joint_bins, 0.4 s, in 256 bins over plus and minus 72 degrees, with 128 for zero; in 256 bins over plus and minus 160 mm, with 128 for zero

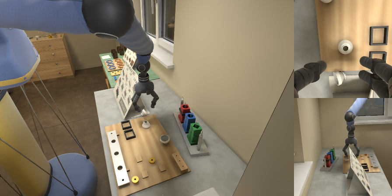R joints 90 41 -117 104 -64 -7 -22, 709 -248 889, 0 -1 -100, -99 11 -1, 65, tips 0 -44 176, 15 43 178, -15 44 178. Torso joints 854. Base. Camera 462 -1011 1471, 27 79 -54, 94 -34 -4

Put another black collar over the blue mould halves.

122 128 124 143 132 115 135 109 128 128 128 128 128 128 128 128 128 124 128 128 128
